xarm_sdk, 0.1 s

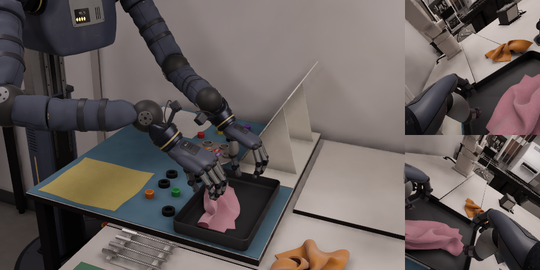R 653 -160 115, 11 17 -98, 97 19 14, 42, tips 15 18 124, 21 75 125, 4 75 125, -13 76 122, -28 78 109. L 658 31 72, 16 -7 -99, -97 -19 -14, 32, tips 15 -23 125, 21 -70 125, 4 -70 125, -12 -71 122, -27 -72 110. Base. Camera 1152 -938 670, -50 76 -41, 83 56 2
right.set_servo_cartesian([652.8, -160.2, 114.7, 171.8, -8.2, 102.0])
right.set_gripper_position(370)
right.move_thumb(14.8, 18.2, 124.5)
right.move_index(21.0, 74.9, 125.1)
right.move_middle(4.2, 75.2, 125.0)
right.move_ring(-12.5, 75.9, 121.7)
right.move_little(-27.8, 77.9, 108.8)
left.set_servo_cartesian([657.7, 30.7, 71.6, -171.8, -5.5, -79.9])
left.set_gripper_position(279)
left.move_thumb(15.0, -23.4, 124.6)
left.move_index(21.2, -69.9, 125.3)
left.move_middle(4.1, -69.9, 125.4)
left.move_ring(-12.4, -70.6, 121.8)
left.move_little(-27.1, -72.5, 109.5)
base.move(0.0, 0.0, 0.0)

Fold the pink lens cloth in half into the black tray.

right.set_servo_cartesian([652.7, -160.1, 114.7, 171.8, -8.2, 102.0])
right.set_gripper_position(375)
right.move_thumb(14.9, 17.5, 124.3)
right.move_ring(-12.3, 75.9, 121.4)
right.move_little(-27.9, 77.5, 109.0)
left.set_servo_cartesian([654.2, 28.5, 72.4, -171.8, -5.5, -80.0])
left.set_gripper_position(281)
left.move_thumb(14.8, -23.5, 124.6)
left.move_index(21.2, -70.0, 125.3)
left.move_middle(4.1, -70.0, 125.4)
left.move_ring(-12.4, -70.7, 121.8)
left.move_little(-27.1, -72.7, 109.5)
base.move(0.1, 0.0, 0.0)
